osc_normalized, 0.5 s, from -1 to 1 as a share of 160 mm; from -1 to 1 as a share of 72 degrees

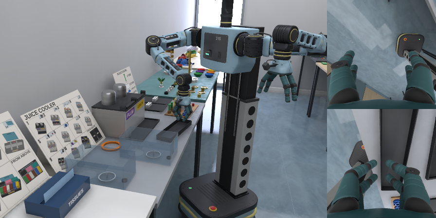R 284 -35 95, 0 0 -100, 55 -84 0, 17, tips 19 -17 131, 19 17 131, -19 17 131, -19 -17 131. L 235 528 377, 0 0 -100, 0 -100 0, 112, tips 19 66 131, 19 -66 131, -19 -66 131, -19 66 131. Base. Camera 1141 1233 677, -47 -82 -33, -87 50 2

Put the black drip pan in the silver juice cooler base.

[-0.008, -0.006, -0.328, 0.000, 0.000, -0.007, 0.68, 0.000, 0.000, 0.000, 0.000, 0.000, 0.000, 0.000, 0.000, 0.000, 0.000, 0.000, 0.000, 0.000, 0.000, 0.000, 0.000, 0.000, 0.000, -1.00, 0.000, 0.000, 0.000, 0.000, 0.000, 0.000, 0.000, 0.000, 0.000, 0.000, 0.000, 0.000, 0.000, 0.000, 0.000]
